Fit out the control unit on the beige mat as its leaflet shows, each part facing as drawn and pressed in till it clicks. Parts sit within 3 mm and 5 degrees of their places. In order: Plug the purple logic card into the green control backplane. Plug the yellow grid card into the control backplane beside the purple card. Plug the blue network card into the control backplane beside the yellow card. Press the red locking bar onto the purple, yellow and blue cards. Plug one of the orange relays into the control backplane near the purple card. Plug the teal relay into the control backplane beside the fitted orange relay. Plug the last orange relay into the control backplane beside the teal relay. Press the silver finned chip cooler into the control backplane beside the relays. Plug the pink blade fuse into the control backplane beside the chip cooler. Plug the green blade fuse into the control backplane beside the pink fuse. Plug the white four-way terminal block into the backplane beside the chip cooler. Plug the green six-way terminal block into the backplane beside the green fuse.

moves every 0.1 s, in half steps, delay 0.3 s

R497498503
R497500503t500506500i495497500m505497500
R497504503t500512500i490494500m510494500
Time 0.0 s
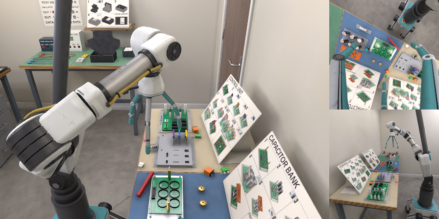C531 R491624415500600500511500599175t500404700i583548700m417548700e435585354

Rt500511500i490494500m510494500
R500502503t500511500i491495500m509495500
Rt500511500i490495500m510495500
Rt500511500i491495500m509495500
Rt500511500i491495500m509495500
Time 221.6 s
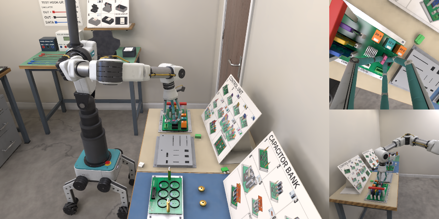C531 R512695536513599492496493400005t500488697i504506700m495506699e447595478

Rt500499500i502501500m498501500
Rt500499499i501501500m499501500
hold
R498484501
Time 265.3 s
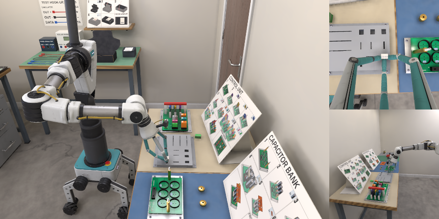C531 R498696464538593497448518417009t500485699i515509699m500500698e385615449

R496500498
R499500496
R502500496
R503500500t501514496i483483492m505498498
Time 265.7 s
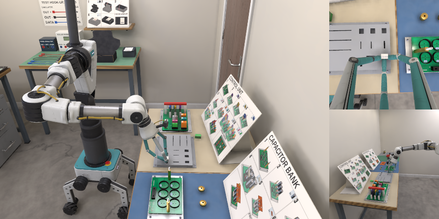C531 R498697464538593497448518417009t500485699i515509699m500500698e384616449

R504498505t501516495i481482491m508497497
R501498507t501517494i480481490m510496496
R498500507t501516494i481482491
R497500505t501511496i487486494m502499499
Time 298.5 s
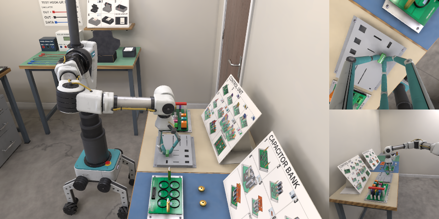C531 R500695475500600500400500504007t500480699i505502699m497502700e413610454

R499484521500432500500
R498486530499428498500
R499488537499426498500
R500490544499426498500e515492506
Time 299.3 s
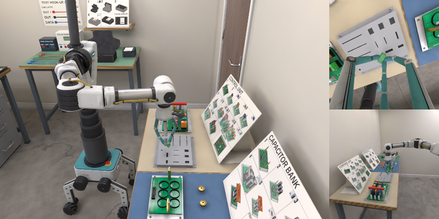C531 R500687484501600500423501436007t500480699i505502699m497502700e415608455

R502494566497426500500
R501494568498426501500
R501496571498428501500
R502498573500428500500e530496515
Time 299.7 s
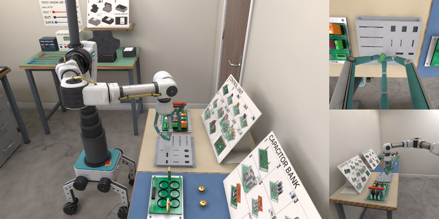C531 R501687492502600499453500412007t500480699i505502699m497502700e418607456

R502498573499428498500e532490518
R501498571499428498500
R501500571499426498500
R500502570499426498500
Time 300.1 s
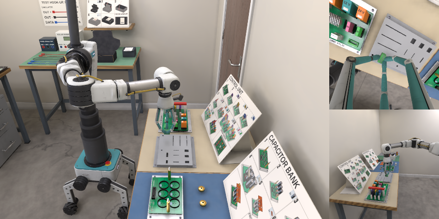C531 R501686504502600499495499400007t500480699i505502699m497502700e423607459

R501504568499426498500
R500504564497428500500
R501504561497428500500
R501506556497428500500
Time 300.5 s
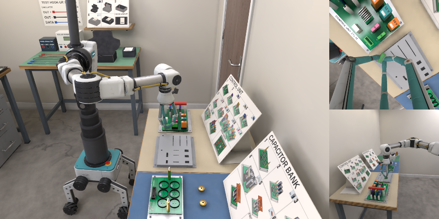C531 R502687516503600499538498407007t500480699i505502699m497502700e429605462

R500506551497426500500e524498517
R501508546497426500500
R499508540497428500500
R498510532497430500500
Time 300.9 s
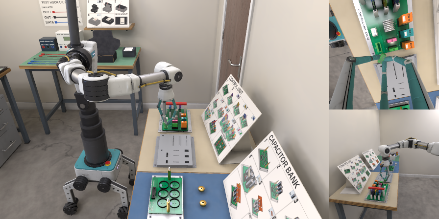C531 R503688526504600499573497432007t500480699i505502699m497502700e435606466

R500510526497432500500
R500510516499438498500
R499508511499450498500
R499504506499468498500
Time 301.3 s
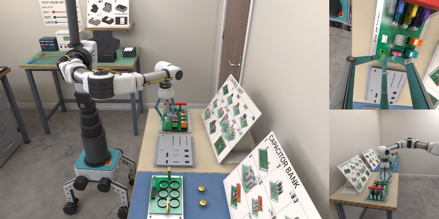C531 R503690532504600499596496473007t500480699i505502699m497502700e440606469

R498500504
hold
hold
hold
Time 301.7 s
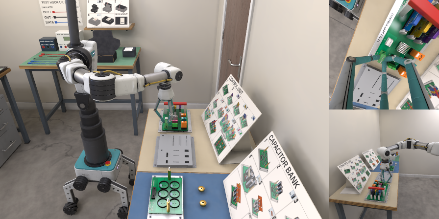C531 R503692534505600499600495496007t500480699i505502699m497502700e440607469

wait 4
R496502501497504500500
R494506499496506498500
R494510499
R496510501
R497506503499502498500
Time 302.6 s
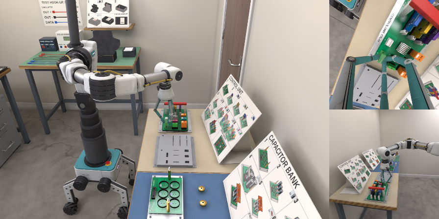C531 R503692533505600498600495495007t500480699i505502699m497502700e440607469

hold
hold
R498498501
hold
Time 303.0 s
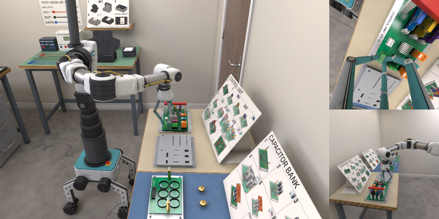C531 R503694533506600497600494494007t500480698i505502699m497502699e440608469

hold
hold
R498506501t500519494i475486487m525485486
R498514501t500531487i462478476m539477474
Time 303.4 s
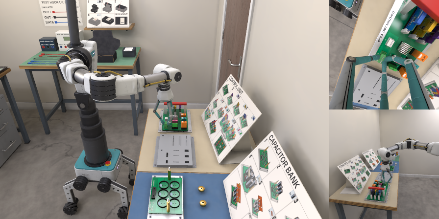C531 R503694533506600497600494493007t500480698i505502699m497502699e440608469

R498520501t500537484i456475470m545473468
R498522501i455475469e499504498
R498526501m545473468
R501532502
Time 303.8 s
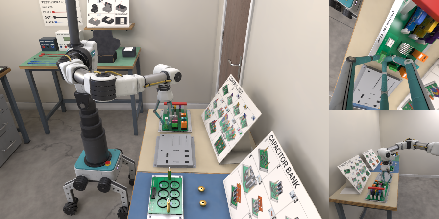C531 R503695533506600497600494493005t500481697i505502699m498503699e441608469

Ri456474470
hold
R500528500
hold
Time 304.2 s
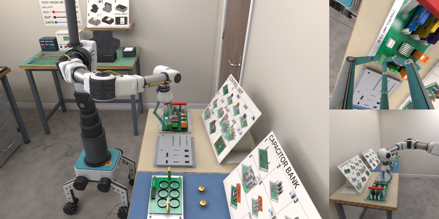C531 R503696533507600497600493493005t500482697i504503698m498503699e441608470

hold
R500518500t500528490i464479478m538477476
R500508500t500518494i475486487m526484486
R500502500t500506498i491495496m509494496
R500498500t500501500i499500500m500501500
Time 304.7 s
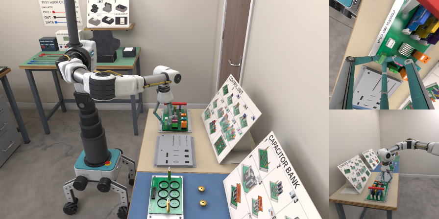C531 R503696533506600497600493493005t500482697i504503698m498503699e441608470

R498498501t500500499i500501500m499501500
Rt500499500i500501500m499501500
Rt500499500i501500500m499500500
Rt500495501i505503500m495503500
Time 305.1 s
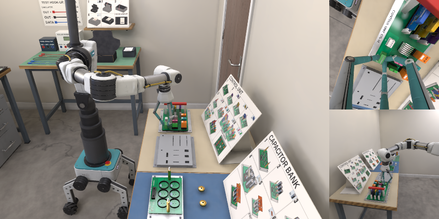C531 R503696533506600497600494493010t500479697i506504699m496504700e441608470

Rt500490502i512507500m489506500
R497496503t500491502i512507500m486507500
Rt500497502
R497484503t500501501
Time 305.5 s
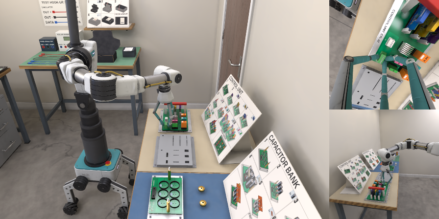C531 R503696533506600497600494493018t500475697i510506699m492506700e441608470

R498464501t500503500i501500501
R500440503t500504500
R498420504501500502500t500504500
R498404510503500503500t500494500i508504500m492504500
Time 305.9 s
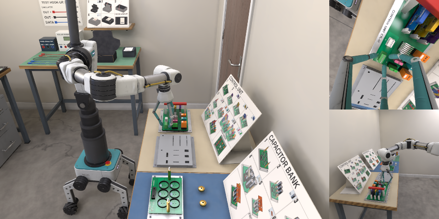C531 R503694533506600497600493493038t500470700i520512699m480512700e440607469

R497388515501500504500t500487500i513507500m487507500
R496382521501500504500t500483500i515509500m485509500e504454512
R497378525501500504500t500487500i513508500m487507500e507450518
R499380527502500506500t500494500e507452518
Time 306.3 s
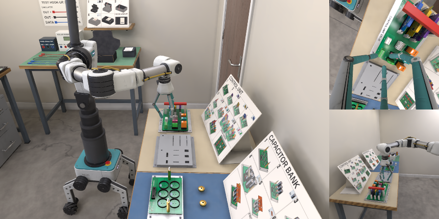C531 R503681534505600498600494493047t500468700i525514700m475514700e440603469

R497382528t500499500e510456522
R497390525502500506500e509460521
R495406519e504462517
R497434513501500504500
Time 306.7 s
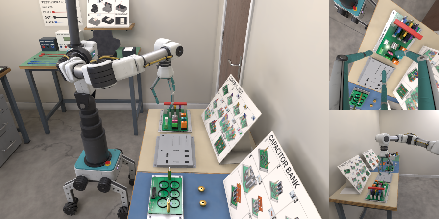C531 R503661538503600499600497493080t500453700i540523700m460523700e441595472

R499464506
hold
hold
R497498503
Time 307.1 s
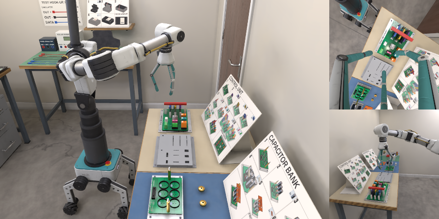C531 R502646540500600500600500493080t500453700i540523700m460523700e442587476

hold
hold
hold
hold
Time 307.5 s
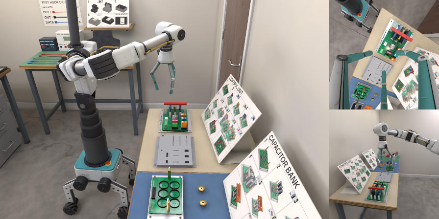C531 R502645540500600500600500493080t500453700i540523700m460523700e442587477

hold
hold
hold
hold
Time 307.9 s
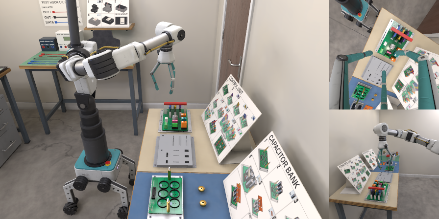C531 R502646540500600500600500493080t500453700i540523700m460523700e442587477

hold
hold
hold
hold
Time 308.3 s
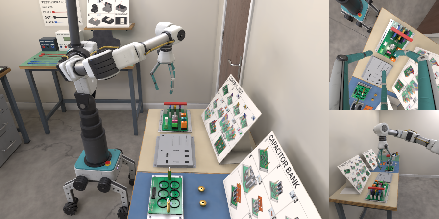C531 R502646540500600500600500493080t500453700i540523700m460523700e442587476

done
